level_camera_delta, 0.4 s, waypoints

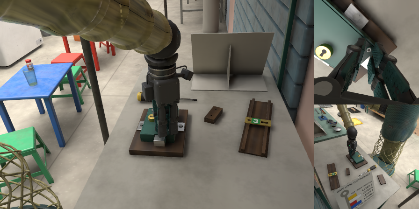R -9 414 572, -1 100 -1, 29 0 -96, 16. Camera 1276, -4 52 85, 100 8 0

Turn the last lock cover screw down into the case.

R504500495500435500500
